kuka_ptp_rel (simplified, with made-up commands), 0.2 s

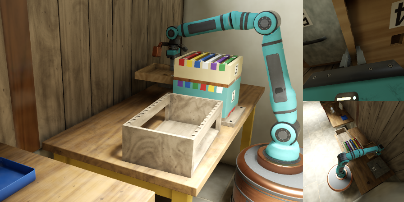R joints 27 12 92 -1 75 -6, 700 -326 146, -1 -1 -100, 35 94 -1, 18. Camera 674 1708 609, 7 -94 -32, -100 -9 3

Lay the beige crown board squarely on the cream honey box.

PTP_REL {A1 -0.14, A2 -0.92, A3 -3.76, A4 0.00, A5 4.68, A6 0.15}
GRIP(0.2)
